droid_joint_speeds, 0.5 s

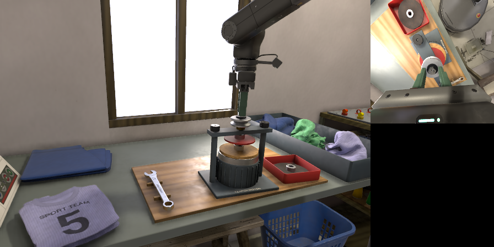R joints -20 37 81 0 61 -36, 566 111 251, 0 0 -100, -82 57 0, 31. Torso joints 501. Base. Camera -19 618 423, 85 -45 -28, -47 -88 2

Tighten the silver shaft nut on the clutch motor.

[0.00, 0.00, 0.00, 0.00, 0.01, -1.95, 0.72, 0.000, 0.000, 0.000, 0.000]
